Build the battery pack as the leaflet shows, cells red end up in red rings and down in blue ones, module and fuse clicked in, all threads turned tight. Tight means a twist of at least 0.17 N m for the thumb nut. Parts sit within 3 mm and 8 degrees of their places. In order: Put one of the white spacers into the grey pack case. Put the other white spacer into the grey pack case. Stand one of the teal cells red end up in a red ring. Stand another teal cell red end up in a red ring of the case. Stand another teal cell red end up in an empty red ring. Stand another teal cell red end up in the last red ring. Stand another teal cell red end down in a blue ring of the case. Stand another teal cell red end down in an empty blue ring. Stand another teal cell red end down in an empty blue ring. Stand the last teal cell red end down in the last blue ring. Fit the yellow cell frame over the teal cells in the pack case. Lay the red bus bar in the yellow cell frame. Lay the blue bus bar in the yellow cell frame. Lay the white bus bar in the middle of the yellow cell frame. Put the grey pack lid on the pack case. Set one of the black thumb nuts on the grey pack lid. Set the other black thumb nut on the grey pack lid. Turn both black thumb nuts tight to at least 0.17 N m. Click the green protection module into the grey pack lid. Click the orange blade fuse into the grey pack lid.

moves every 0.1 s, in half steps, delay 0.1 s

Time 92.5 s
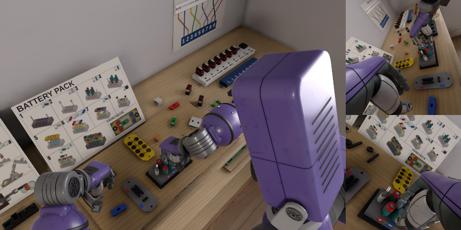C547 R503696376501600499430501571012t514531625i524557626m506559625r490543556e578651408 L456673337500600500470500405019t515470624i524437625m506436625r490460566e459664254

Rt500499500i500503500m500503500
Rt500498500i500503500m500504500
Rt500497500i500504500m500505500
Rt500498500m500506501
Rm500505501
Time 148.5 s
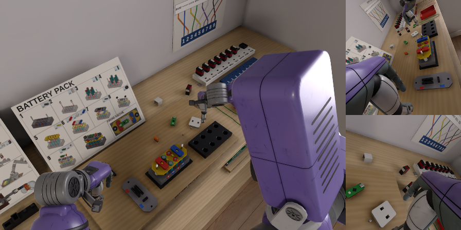C547 R533695435500600499498501600041t515508625i514585626m506544574r490540566e609646411 L456673337500600500470500405014t515474624i515433626m507457574r490460566e459664254

R490514506502538500500
R492516506500538500500
R492514504500532500500
R494510504500524500500
R496506502500514500500
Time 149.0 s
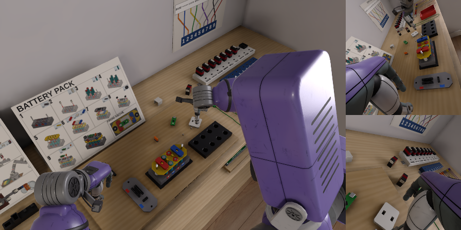C547 R531699437500600500528500596041t515508625i514585626m506544574r490540566e600649412 L456673337500600500470500405014t515474624i515433626m507457574r490460566e459664254

hold
hold
hold
R500514500e498498500
R502530500
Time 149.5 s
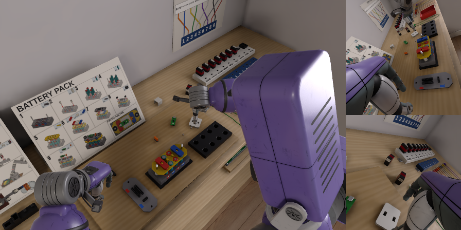C547 R531701437500600500534500594041t515508625i514585626m506544574r490540566e598649411 L456673337500600500470500405014t515474624i515433626m507457574r490460566e459664254

R502542500
R502544500
R500534500
R500524500t500502500
R500514500t500504500i500497500
